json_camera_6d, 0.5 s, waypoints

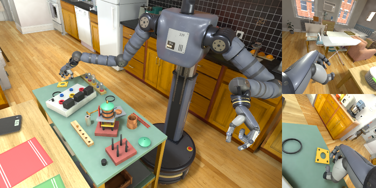R -560 -115 1430, -6 82 57, -97 -18 16, 15, tips 17 25 106, 17 68 108, 6 43 74, -10 41 66, -21 39 60. L 326 170 651, -59 80 -2, -65 -46 60, 15, tips 15 -26 124, 15 -68 125, 6 -44 74, -10 -40 66, -22 -40 60. Base. Camera 1547, 6 -82 -57
{"right": {"position": [-0.560, -0.115, 1.430], "rotation": [-0.236, 0.548, -0.802, -0.970, -0.181, 0.162], "gripper": 0.015, "thumb": [0.017, 0.025, 0.106], "index": [0.017, 0.068, 0.108], "middle": [0.006, 0.043, 0.074], "ring": [-0.010, 0.041, 0.066], "little": [-0.021, 0.039, 0.060]}, "left": {"position": [0.326, 0.170, 0.651], "rotation": [-0.476, -0.373, -0.797, -0.649, -0.462, 0.604], "gripper": 0.015, "thumb": [0.015, -0.026, 0.124], "index": [0.015, -0.068, 0.125], "middle": [0.006, -0.044, 0.074], "ring": [-0.010, -0.040, 0.066], "little": [-0.022, -0.040, 0.060]}, "base": [0.000, 0.000, 0.000]}

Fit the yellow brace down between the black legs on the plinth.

{"right": {"position": [-0.570, -0.104, 1.440], "rotation": [0.123, 0.575, -0.809, -0.991, 0.027, -0.132], "gripper": 0.015, "thumb": [0.017, 0.025, 0.106], "index": [0.017, 0.068, 0.108], "middle": [0.006, 0.044, 0.074], "ring": [-0.010, 0.040, 0.066], "little": [-0.021, 0.039, 0.060]}, "left": {"position": [0.325, 0.170, 0.651], "rotation": [-0.476, -0.373, -0.797, -0.649, -0.462, 0.604], "gripper": 0.015, "thumb": [0.015, -0.026, 0.124], "index": [0.015, -0.068, 0.125], "middle": [0.006, -0.043, 0.075], "ring": [-0.010, -0.040, 0.066], "little": [-0.021, -0.040, 0.060]}, "base": [0.000, 0.000, 0.000]}
